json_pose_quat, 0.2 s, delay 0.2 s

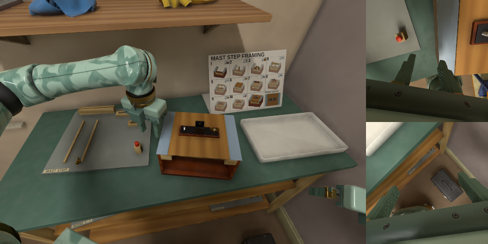R 442 -311 103, 42 1 -91, 0 -100 -1, 110. L 435 233 176, 2 0 -100, -7 -100 0, 42. Base. Head 20 46. Camera 165 27 550, 65 24 -72, 34 -94 0
{"right": {"position": [0.442, -0.311, 0.103], "rotation": [0.003, -0.976, 0.000, -0.217], "gripper": 0.110}, "left": {"position": [0.435, 0.233, 0.176], "rotation": [0.000, 0.999, -0.033, 0.009], "gripper": 0.042}, "base": [0.000, 0.000, 0.000], "head": [0.348, 0.803]}

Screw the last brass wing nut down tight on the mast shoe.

{"left": {"position": [0.396, 0.322, 0.146], "rotation": [0.003, 0.963, 0.270, 0.001]}}
